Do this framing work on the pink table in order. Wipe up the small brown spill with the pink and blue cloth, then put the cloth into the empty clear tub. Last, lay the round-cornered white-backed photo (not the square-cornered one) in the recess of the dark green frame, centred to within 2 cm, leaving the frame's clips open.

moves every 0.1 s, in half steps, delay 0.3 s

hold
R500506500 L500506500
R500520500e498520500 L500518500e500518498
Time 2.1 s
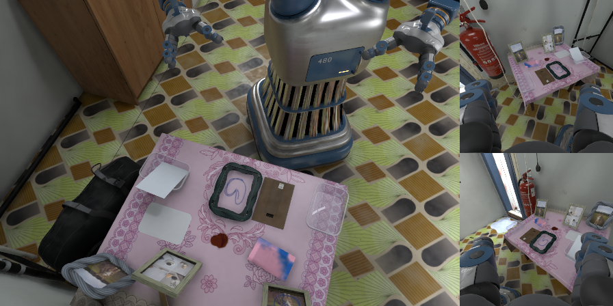C561 R468641410537530412407518467115t500428616i515570617m485570617e475552457 L592637381437544436428498569115t500572616i515429617m485429617e639543446

R500534500e502534500 L500532500e500534502
R500538502e504540502 L500538500e500540506
R500528502e504530502 L500530500e500532506
R500514500e502516502 L500514500e500518504
hold
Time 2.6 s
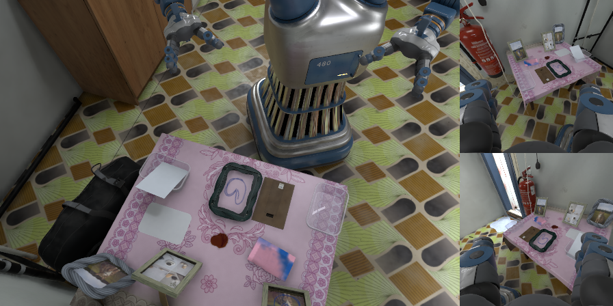C561 R468646410537530412407518467115t500428616i515570617m485570617e475556456 L592643381437544436428498569115t500572616i515429617m485429617e639547446

hold
hold
hold
R501512488506498500500t500501500i500498500m500498500
R502524472514496499500t500507500i500493500m500493500
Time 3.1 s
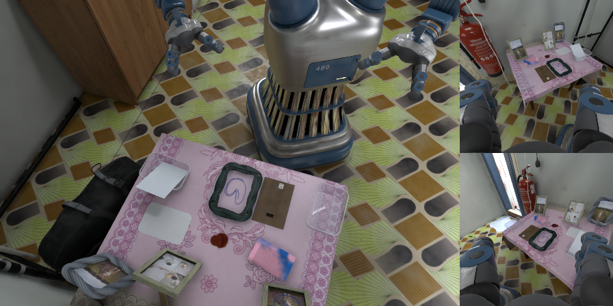C561 R468649410537530412407518467115t500428616i515570617m485570617e475560457 L592645381437544436428498569115t500572616i515429617m485429617e639552446

R501536454524494501500t500512500i500488500m500488500
R503546440530494502500t500511500i500489500m500489500
R502552428532494502500t500510499i500490499m500490499
R502554420534498504500t500510499i500490499m500490499
R501552414533500508500t500511500i500489500m500489500
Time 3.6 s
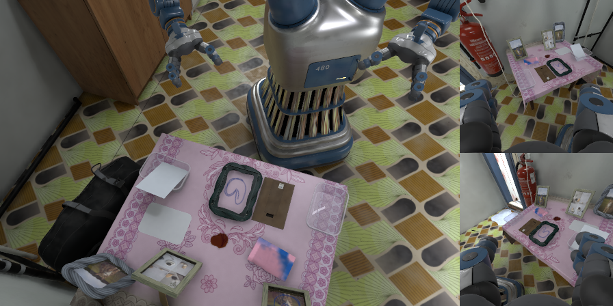C561 R468655402540541418408522466102t500437617i515561618m485561618e475561454 L592645381437544436428498569115t500572616i515429617m485429617e639552446

R503548412531504512500t500511500i500488500m500488500
R503544410527506515500t500505500i500496500m500496500
R505540410523508515500t500506500i500495500m500495500
R507538407519510515500t500502500i500498500m500498500
R511536405515512515500t500505500i500495500m500495500
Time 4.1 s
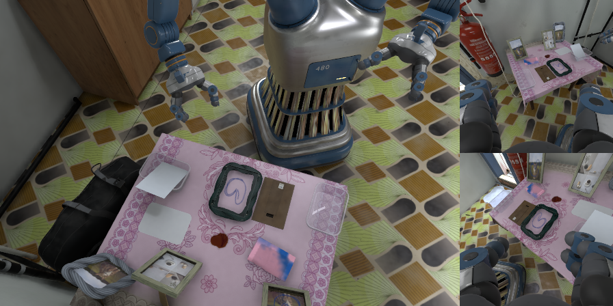C561 R469670379537566435407526473072t500452616i515546618m485546618e475565442 L592645381437544436428498569115t500572616i515429617m485429617e639552446

R517534407513512515500t500507499i500494499m500494499
R521532407511512515500t500517497i500487498m500487498
R525530406507514516500t500503500i500498500m500498500
R529530408505514516500t500497501
R535528412501514516500t500493501i500504501m500504501
